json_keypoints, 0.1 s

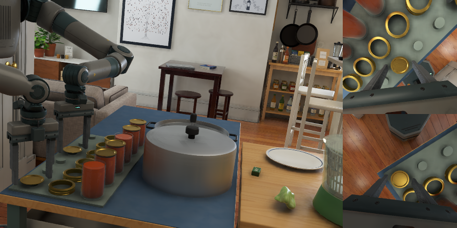R 594 -251 32, 0 0 -100, 39 92 0, 86. L 512 14 32, 0 0 -100, -39 -92 0, 86. Base. Camera 1394 -1022 535, -43 87 -25, 88 46 10
{"right": {"points": [594.2, -250.9, 152.3, 573.2, -299.8, 32.3, 614.7, -201.9, 32.2]}, "left": {"points": [511.7, 13.6, 151.6, 491.0, -35.1, 31.5, 532.5, 62.7, 31.7]}, "base": [0.0, 0.0, 0.000]}

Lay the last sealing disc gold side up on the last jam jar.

{"right": {"points": [594.3, -250.8, 152.4, 578.0, -288.8, 32.5, 610.1, -213.1, 32.3]}, "left": {"points": [511.2, 13.8, 151.7, 495.1, -23.8, 31.6, 527.2, 51.9, 31.8]}, "base": [0.0, 0.1, 0.000]}
